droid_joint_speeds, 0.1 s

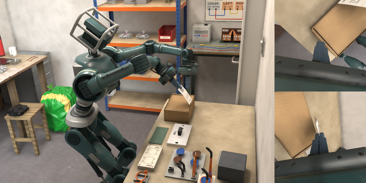R joints 116 6 -110 100 -111 81 19, 517 15 188, 69 -13 -71, 69 -14 71, 0. L joints 95 36 -93 73 109 -78 -29, 567 162 129, 2 -34 -94, -90 -41 13, 0. Torso joints 322. Base. Camera 542 -1665 940, -15 90 -42, 99 14 -6

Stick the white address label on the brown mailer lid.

[-0.02, -0.25, 0.07, -0.17, 0.06, 0.09, 0.05, 1.00, 0.00, 0.01, 0.00, 0.01, 0.00, 0.00, 0.00, 0.96, 0.000, 0.000, 0.000, 0.00]
